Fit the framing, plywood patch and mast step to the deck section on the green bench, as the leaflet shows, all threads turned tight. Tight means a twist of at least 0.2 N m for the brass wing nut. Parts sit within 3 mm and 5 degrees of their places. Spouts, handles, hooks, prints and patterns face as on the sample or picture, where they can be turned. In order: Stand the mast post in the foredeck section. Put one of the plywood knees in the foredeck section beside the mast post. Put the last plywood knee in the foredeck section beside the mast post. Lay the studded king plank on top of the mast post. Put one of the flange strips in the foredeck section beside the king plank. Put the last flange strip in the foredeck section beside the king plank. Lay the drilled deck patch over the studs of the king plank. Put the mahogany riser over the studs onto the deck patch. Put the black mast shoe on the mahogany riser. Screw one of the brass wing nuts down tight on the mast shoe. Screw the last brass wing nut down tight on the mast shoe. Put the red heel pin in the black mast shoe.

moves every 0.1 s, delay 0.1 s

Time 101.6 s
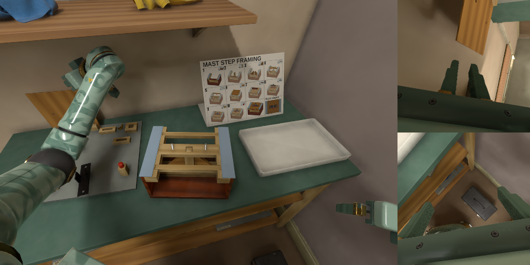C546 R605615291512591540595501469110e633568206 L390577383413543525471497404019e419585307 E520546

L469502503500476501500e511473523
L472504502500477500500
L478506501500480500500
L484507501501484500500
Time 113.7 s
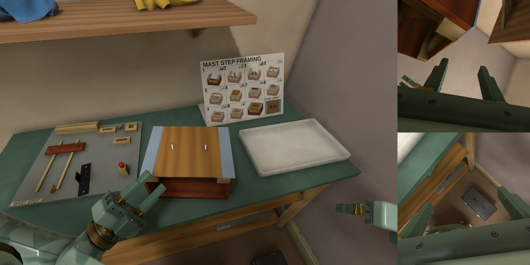C546 R605616291512591540595501469110e633568206 L468592306550466580439421505052e380573275 E520546

L445489523489474466500
L445496528489474467500
L446503531489473468500
L447509533489473469500e503513486
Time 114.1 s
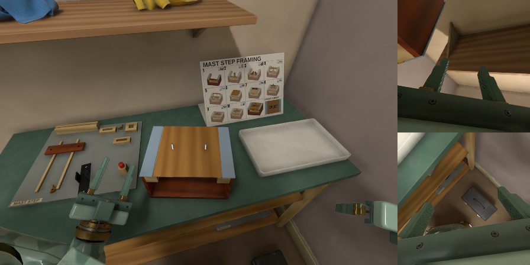C546 R605616291512591540595501469110e633568206 L445592318499468595411457485052e380578268 E520546

L449513533489474469500e503512487
L450517533488475469500
L451520532487475469500
L451521530486475468500
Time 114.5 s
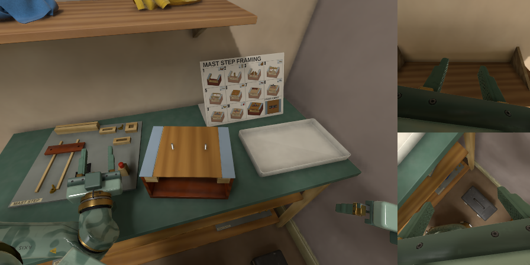C546 R605616291512591540595501469110e633568206 L426598329460490591409489459052e381582262 E520546

L452521528485476466500e503508490
L452521526484477465500e502504494
L453521524484477464500e503505495
L453520522483476463500e505507498
